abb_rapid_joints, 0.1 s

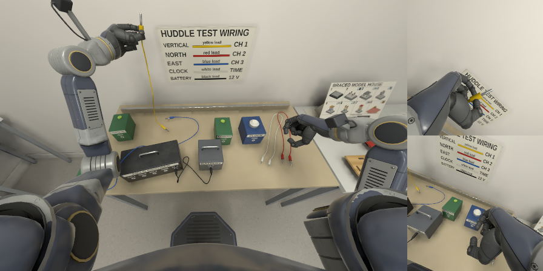R joints 84 46 -47 124 72 -102 19, 373 -298 306, 0 34 -94, 100 0 0, 9, tips 18 30 106, 18 64 108, 6 43 74, -10 40 66, -22 39 60. L joints 28 55 -17 94 47 -61 75, 645 182 536, 50 -86 -9, -87 -50 0, 2, tips 19 -34 106, 20 -57 108, 6 -45 63, -10 -43 56, -22 -42 51. Torso joints 670. Base. Camera 106 -2 701, 58 -1 -81, -2 -100 0
T_ROB_R: MoveAbsJ [84.4,45.7,-46.6,123.7,72.1,-102.5,19.4], vmax, fine, tool0;
T_ROB_R: g_MoveTo 8.8;
T_ROB_R: Set_thumb [17.6,29.9,106.2];
T_ROB_R: Set_index [17.9,64.1,107.8];
T_ROB_R: Set_middle [6.2,43.2,74.3];
T_ROB_R: Set_ring [-9.8,40.4,65.9];
T_ROB_R: Set_little [-21.6,39.1,59.7];
T_ROB_L: MoveAbsJ [27.7,55.2,-17.4,94.4,47.1,-61.3,74.8], vmax, fine, tool0;
T_ROB_L: g_MoveTo 1.9;
T_ROB_L: Set_thumb [18.9,-34.0,106.1];
T_ROB_L: Set_index [19.6,-57.1,108.2];
T_ROB_L: Set_middle [6.4,-44.6,62.5];
T_ROB_L: Set_ring [-10.0,-42.7,55.8];
T_ROB_L: Set_little [-22.0,-41.5,50.7];
Set_torso [669.7];
Set_base [0.0,0.0,0.0];

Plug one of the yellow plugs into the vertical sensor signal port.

T_ROB_R: g_MoveTo 9.0;
T_ROB_R: Set_thumb [17.5,29.1,106.1];
T_ROB_R: Set_index [17.9,63.8,107.6];
T_ROB_R: Set_middle [6.1,43.3,74.5];
T_ROB_R: Set_little [-21.2,39.1,59.4];
T_ROB_L: MoveAbsJ [28.1,54.2,-17.3,94.4,47.7,-60.9,73.7], vmax, fine, tool0;
T_ROB_L: g_MoveTo 0.0;
T_ROB_L: Set_thumb [20.0,-42.1,102.0];
T_ROB_L: Set_index [20.4,-49.0,103.9];
T_ROB_L: Set_middle [6.4,-44.7,62.9];
T_ROB_L: Set_ring [-10.2,-43.1,56.4];
T_ROB_L: Set_little [-21.5,-41.5,51.1];
Set_base [0.1,0.0,0.0];
